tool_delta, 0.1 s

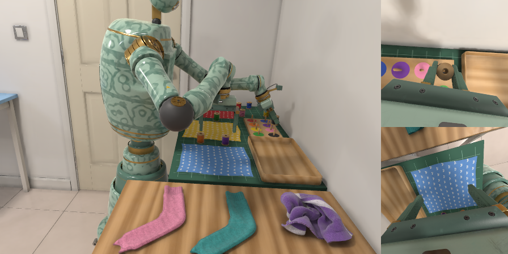R 114 358 932, 1 100 0, -100 1 4, 110. L 434 428 1252, 56 82 -12, -21 0 -98, 33. Base. Camera 521, 1 36 93, 100 -4 0

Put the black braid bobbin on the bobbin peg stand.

R500500500 L501504507500500500497 B500500500
